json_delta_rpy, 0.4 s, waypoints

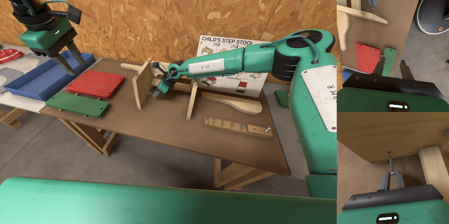R 646 111 64, 11 56 -82, 98 -20 -1, 17. L 480 328 322, 17 1 -99, -98 15 -16, 44. Base. Camera 132 7 538, 63 4 -77, 6 -100 0

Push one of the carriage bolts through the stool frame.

{"right": {"position": {"x": 0.6, "y": 2.1, "z": 8.7}, "rotation": {"roll": 0.0, "pitch": -0.4, "yaw": 0.0}, "grip": 0.00}, "left": {"position": {"x": 0.0, "y": 0.2, "z": 0.1}}, "base": {"forward": -0.1, "left": -0.1, "turn_left": 0.0}}
